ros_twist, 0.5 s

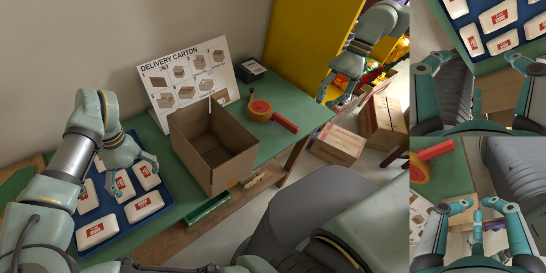R 390 -220 258, -9 41 -91, -82 49 30, 20, tips 0 -18 146, 16 9 147, -15 9 147. L 450 405 212, 0 0 -100, 98 20 0, 106, tips 0 61 147, 53 -31 147, -53 -31 146. Base. Camera 92 355 733, 56 -28 -78, -46 -89 -2

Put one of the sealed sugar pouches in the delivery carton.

right_twist: {linear: {x: 0.000, y: 0.003, z: 0.000}, angular: {x: 0.00, y: 0.00, z: 0.00}}
right_gripper: {position: 0.020}
right_thumb: {thumb_x: 0.000, thumb_y: 0.000, thumb_z: 0.000}
right_index: {index_x: 0.000, index_y: 0.000, index_z: 0.000}
right_middle: {middle_x: 0.000, middle_y: 0.000, middle_z: 0.000}
left_twist: {linear: {x: 0.000, y: 0.003, z: -0.001}, angular: {x: 0.00, y: 0.00, z: 0.00}}
left_gripper: {position: 0.107}
left_thumb: {thumb_x: 0.000, thumb_y: 0.000, thumb_z: 0.000}
left_index: {index_x: 0.000, index_y: 0.000, index_z: 0.000}
left_middle: {middle_x: 0.000, middle_y: 0.000, middle_z: 0.000}
cmd_vel: {linear: {x: 0.073, y: 0.263}, angular: {z: -0.103}}
